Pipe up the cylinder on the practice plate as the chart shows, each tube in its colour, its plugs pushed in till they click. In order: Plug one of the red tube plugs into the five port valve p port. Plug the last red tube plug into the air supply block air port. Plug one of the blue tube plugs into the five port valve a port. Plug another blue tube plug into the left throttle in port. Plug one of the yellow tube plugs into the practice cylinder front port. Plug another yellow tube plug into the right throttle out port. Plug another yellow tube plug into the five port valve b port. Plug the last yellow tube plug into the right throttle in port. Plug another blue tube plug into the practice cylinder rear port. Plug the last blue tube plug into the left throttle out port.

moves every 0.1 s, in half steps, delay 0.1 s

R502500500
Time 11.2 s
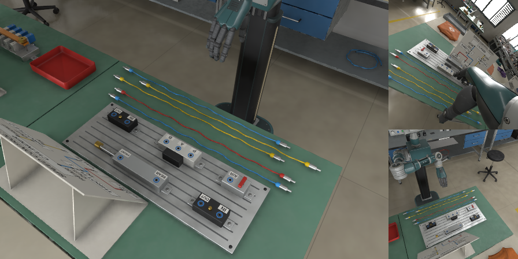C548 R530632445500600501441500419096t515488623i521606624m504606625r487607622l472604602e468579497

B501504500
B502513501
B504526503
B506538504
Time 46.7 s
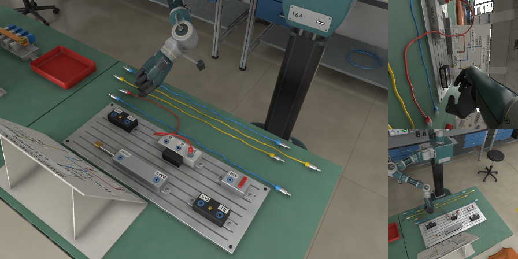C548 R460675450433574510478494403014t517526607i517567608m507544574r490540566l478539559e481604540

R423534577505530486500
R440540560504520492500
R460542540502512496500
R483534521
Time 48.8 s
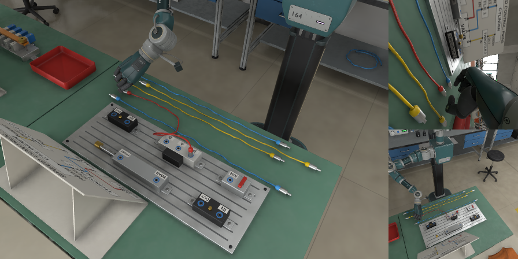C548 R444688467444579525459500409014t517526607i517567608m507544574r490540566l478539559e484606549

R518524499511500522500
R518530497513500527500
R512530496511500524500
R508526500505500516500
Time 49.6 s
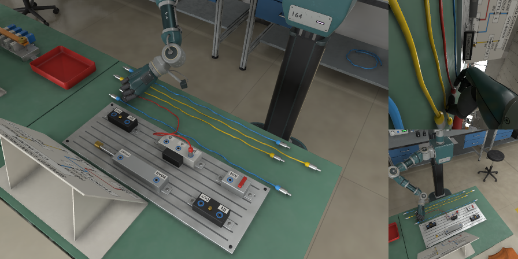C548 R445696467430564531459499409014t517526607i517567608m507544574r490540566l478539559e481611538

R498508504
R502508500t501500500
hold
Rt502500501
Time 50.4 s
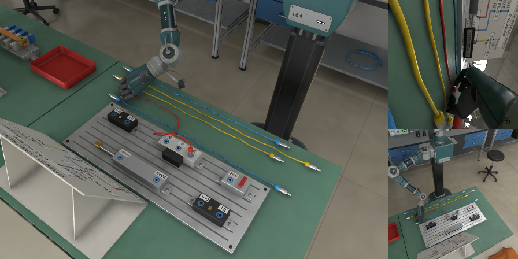C548 R443696468430564531459499409013t516527606i517567607m507544574r490540566l478539559e481611539

hold
Rt502504500i501495500
Ri501494500
Rt501502500
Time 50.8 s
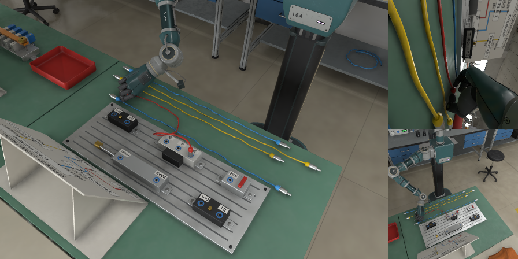C548 R443696467429564530459499409008t516530606i518564608m507544574r490540566l478539559e481611538

Rt501502501i501494500
Rt501503500i501494499
Rt501503500
Rt501503500i501494500
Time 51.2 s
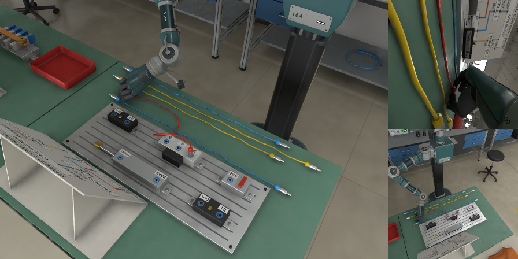C548 R443696467429564530459499409004t517533606i518560608m507544574r490540566l478539559e481611538

Rt501505497i501493496r500500499
Rt502514492i503485491m500500497r500500497l501501498
Rt503522485i505478483
Rt504522486m500500497r500500497l501501497
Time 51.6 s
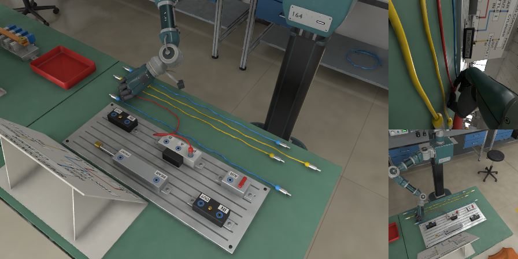C548 R443696467429564530459498409002t517535605i519559608m507544572r490540564l479539558e481611538

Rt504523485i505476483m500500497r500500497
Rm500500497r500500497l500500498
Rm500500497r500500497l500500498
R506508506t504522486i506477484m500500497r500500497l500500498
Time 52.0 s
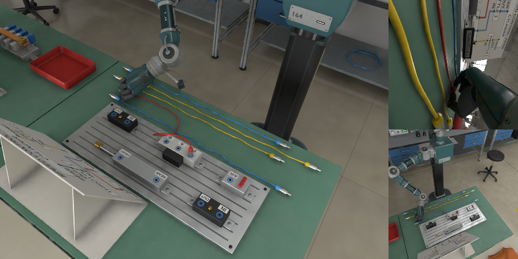C548 R443696467429564530459499409002t517535606i518560608m507544568r490540561l479540555e481611539

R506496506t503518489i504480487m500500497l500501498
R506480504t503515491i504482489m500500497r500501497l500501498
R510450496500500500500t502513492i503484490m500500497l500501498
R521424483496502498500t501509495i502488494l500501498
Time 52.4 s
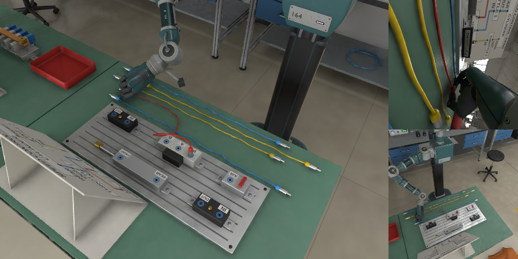C548 R443694468430564531459500409002t518535606i518559608m507544565r490541558l479541553e481611540

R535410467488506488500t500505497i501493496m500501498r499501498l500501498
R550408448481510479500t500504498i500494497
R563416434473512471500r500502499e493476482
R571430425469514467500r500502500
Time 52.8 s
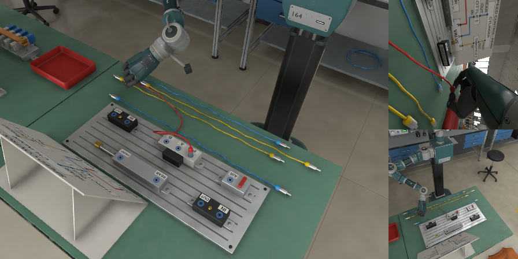C548 R452676459439574527454495411003t518534606i518558608m507545562r490542555l478542551e482607543

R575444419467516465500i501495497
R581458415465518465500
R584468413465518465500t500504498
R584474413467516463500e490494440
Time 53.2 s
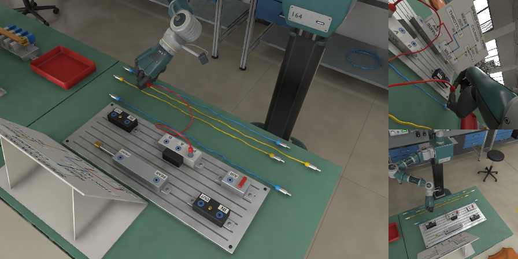C548 R468666441463592512441487420003t518534606i518558608m507545562r490543556l478542550e479603534

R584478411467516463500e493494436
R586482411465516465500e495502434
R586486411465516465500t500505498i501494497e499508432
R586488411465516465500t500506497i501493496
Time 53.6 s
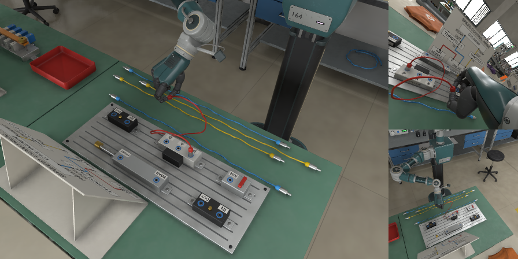C548 R486662421488599491429486431003t518534606i519558608m507545562r490543556l478542550e478603520

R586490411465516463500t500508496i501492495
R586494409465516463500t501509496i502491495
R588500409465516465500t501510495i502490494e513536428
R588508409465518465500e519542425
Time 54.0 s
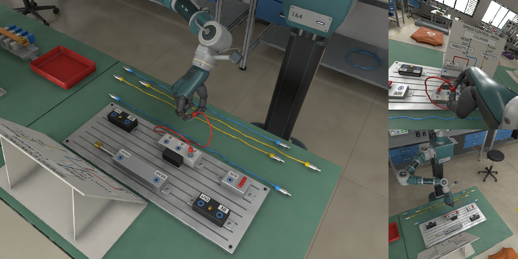C548 R505661401512594467418491444003t517534606i518558608m507545562r490543556l478542550e479608505

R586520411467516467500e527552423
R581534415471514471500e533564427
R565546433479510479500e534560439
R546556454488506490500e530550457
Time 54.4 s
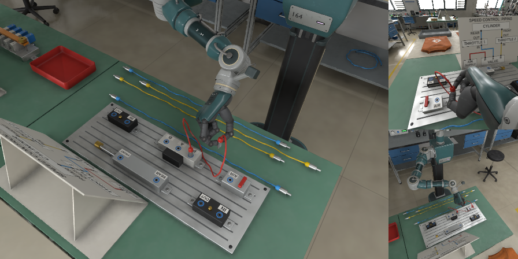C548 R523666381527580446411499455003t518534606i518558608m507545562r490543556l478542550e484618488

R525550477
R512538490498500500500t500509495
R504524498t500508496i502491495
R502512500t500505498i501494497
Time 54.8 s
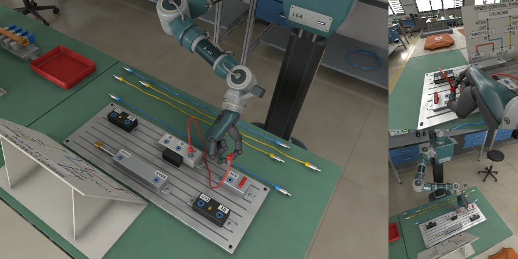C548 R527675376528577443410500456003t517534606i518558608m507545562r490543556l478542550e489626481

Rt500504498i501495497
hold
hold
R509502484
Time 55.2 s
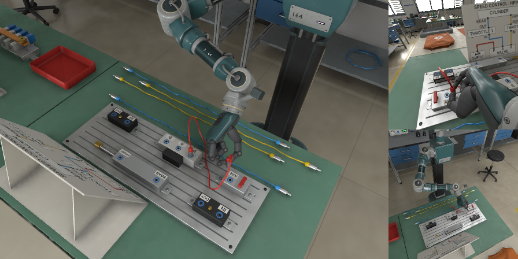C548 R527676376528577443410500456003t517534606i518558608m507545562r490543556l478542550e489627482

R513506471498500502500
R513514467498500504500
R511520472
R507522486e511506484
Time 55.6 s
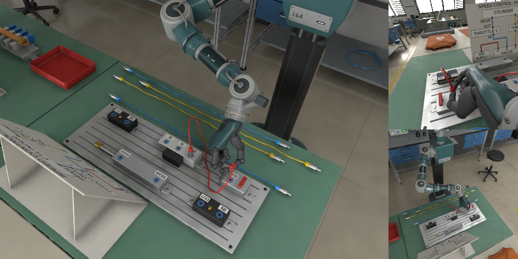C548 R529678370527577442410498456003t517534606i518558608m507545562r490543556l478542550e492629477

R504520496
R502514500
R504514502
hold
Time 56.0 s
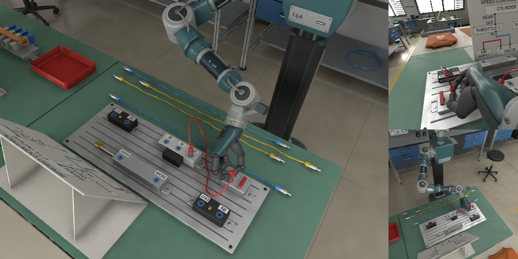C548 R529682369527577442410498456003t518534606i518558608m507545562r490543556l478542550e494630475

Rt499505497i501494497
R502504500t499506497i501493497
Rt500507496i502492496
Rt500508496i502491496
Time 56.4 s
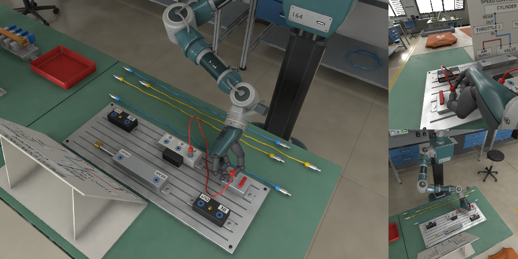C548 R529683369527577442410498456003t517534606i518558608m507545562r490543556l478542550e494631476

Rt500512494i502488493m500500501l500500501
R502504502t501520488i503481487r500499501
R500506504500500502500t502524485i505478484r500500501
R500508506t503525484i506477483
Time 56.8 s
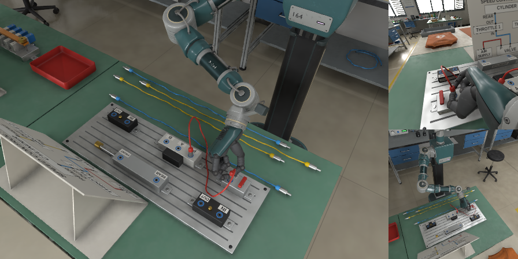C548 R529683369527577442410498456003t518534606i518558608m507545563r490543556l478542551e494631476

R500510504r500500499
R502514502500502502500
R502514502498500504500
R502522502498500506500
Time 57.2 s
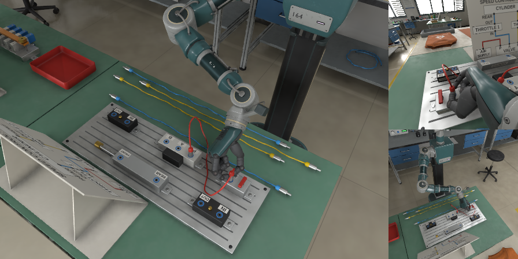C548 R529684370525576441410496456003t518534607i518558608m507545563r490543556l478542551e494632476

R502530504500500506500
R502536504500500504500
R502538502500500504500
hold
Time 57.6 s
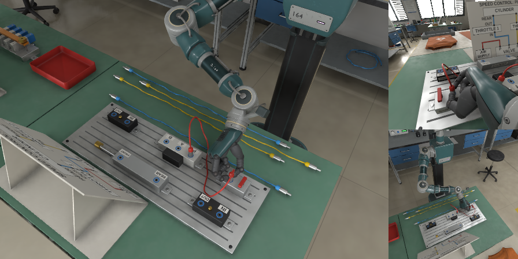C548 R529686370523576439411492456003t519534606i518558607m507545563r490543556l478542551e495634476

hold
R504524500
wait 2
R504516500504500498500
R502506500506500496500e498492498
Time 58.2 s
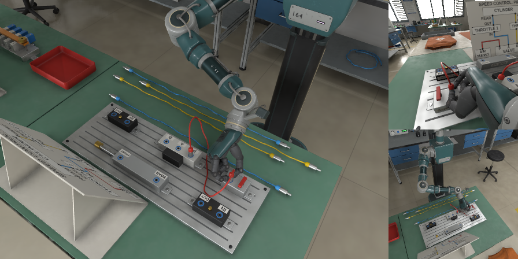C548 R529687370523576439410491456002t520534606i518558607m507545563r490543556l478542551e495635476

R502498500506500494500e494486500
R504492500504500494500
R504490500
Rt502525482
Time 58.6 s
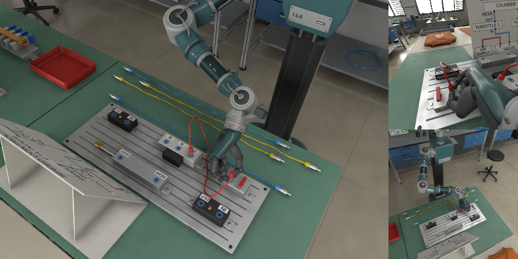C548 R529687370526577442410497456002t519534607i518558608m507545563r490543556l478542551e494633476

hold
R504492500
Rt502519487i504482487
R502496500t501507496i502493496
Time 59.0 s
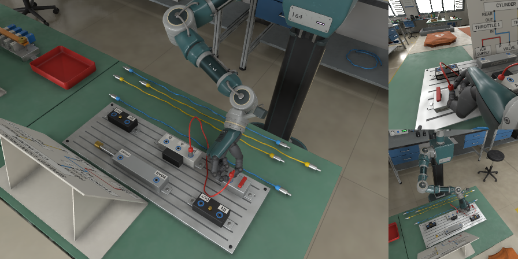C548 R529686371526577442410497456001t518535607i518558608m507545563r490543556l478542551e494633476

R502498500t500499500i500501500
R500496506t500498500
R495494514t500497500i499502500
R491486526t500497500i499503500
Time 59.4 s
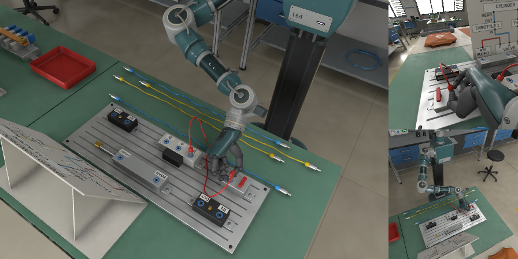C548 R529686371526577441410497456003t518534607i518559609m507545563r490543556l478542551e494633477

R487474533t500494500i499507499m500499504r500500503l501498502
R486448537t500494499i499508499m500498507r500499504l500499503e471464531
R482428541504498502500t499496500m500498507r500498507l501498505
R470414547510496510500i500502500m500500506l500499503
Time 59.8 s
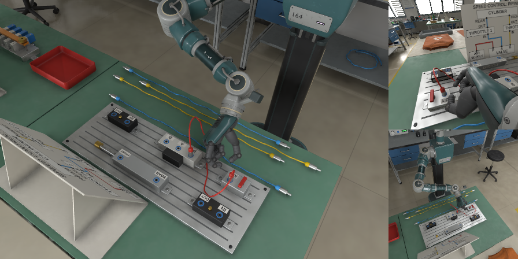C548 R525677378526577441410497456012t518527606i517566608m507543568r490542559l478541554e489629482

R454418556517492517500m500501504r500500503
R433440569525488523500r500500502l500500502e466422561
R417464579531486527500m499500502r500500502
R411482584535486529500t500500499
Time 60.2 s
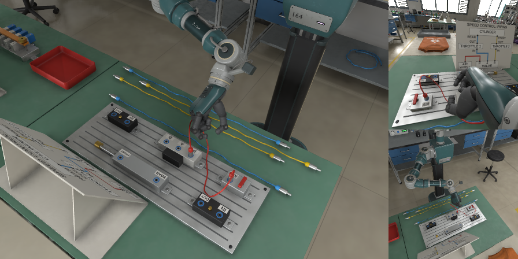C548 R513663391518587454414492450014t517526607i517567608m507544573r490541564l478539557e482615493

R409492584535486529500m500500501r500500502l501500502
R409498584535486529500e487464578
R409500584533486529500e491468572
R411502584533486529500e495478572
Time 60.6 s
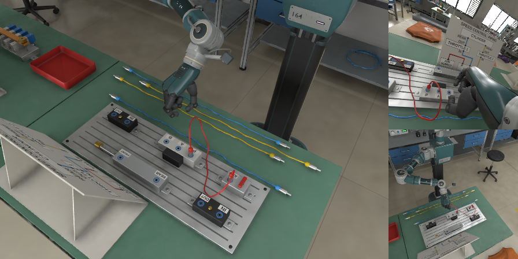C548 R493662410502598479422488439014t517527606i517567608m506544574r490541566l479539559e478606509

R411506582533486529500
R409508582533486529500
R409512582533486531500
R409516582533486531500
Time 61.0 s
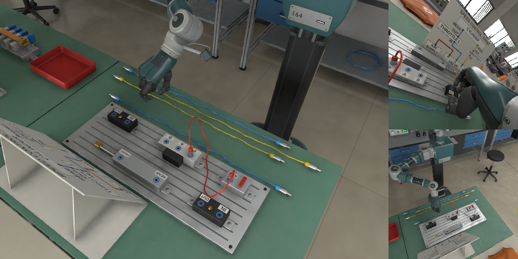C548 R472664429483598502431489428014t517527606i517567608m506544575r490541566l479539559e478602524

R411522582533486529500
R413530581533486529500
R415538579533488529500
R419554575529488527500
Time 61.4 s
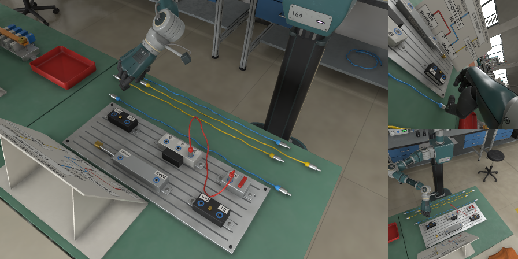C548 R452669447461590522441494419014t517527606i517567608m506544575r490541566l479539559e480604536

R429566567525490523500e503506520
R450570548515494515500e500504500
R473560525508496508500
R492544510
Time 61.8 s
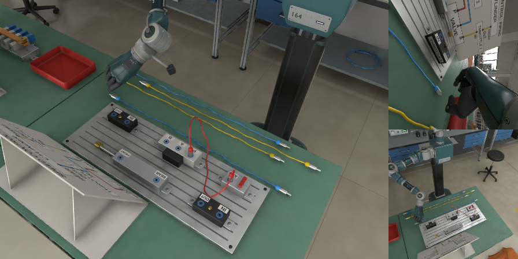C548 R438682460448579532447500415014t517527606i517567608m506544575r490541566l479539559e481605540

R500528504
hold
R502504500
hold
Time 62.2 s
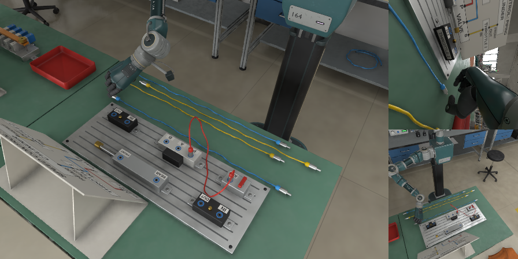C548 R437688461447579532448500415014t517527606i517567608m506544575r490541566l479539559e480607538

hold
hold
R498504502498512498500
R492512504494522494500
R492516502494528492500
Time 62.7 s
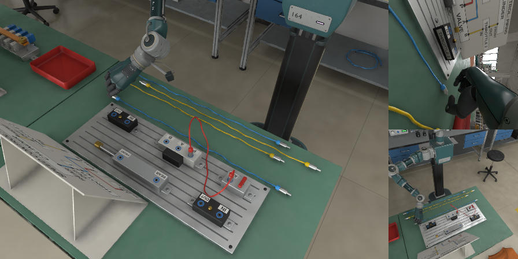C548 R437688461449579533445500416014t517527606i517567608m506544575r490541566l479539559e480607537

R494516500494528494500
R498516500494528494500
R500518502494524494500
R502520504496516496500
